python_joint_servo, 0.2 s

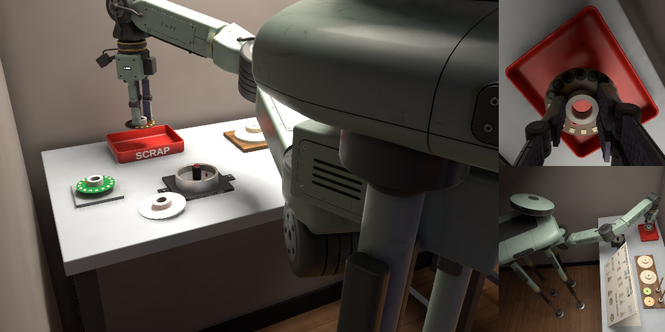R joints 41 111 -90 51 -73 103 -22, 851 -158 90, 0 0 -100, 55 -83 0, 28. Torso joints 557. Base. Camera -19 444 446, 59 -68 -43, -75 -66 1
arm.servo_j([0.719, 1.939, -1.574, 0.888, -1.278, 1.796, -0.383])
arm.gripper.move(0.028)
torso.move(0.557)
base.move(0.000, 0.000, 0.000)

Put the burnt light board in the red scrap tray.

arm.servo_j([0.722, 1.934, -1.575, 0.897, -1.279, 1.791, -0.380])
arm.gripper.move(0.000)
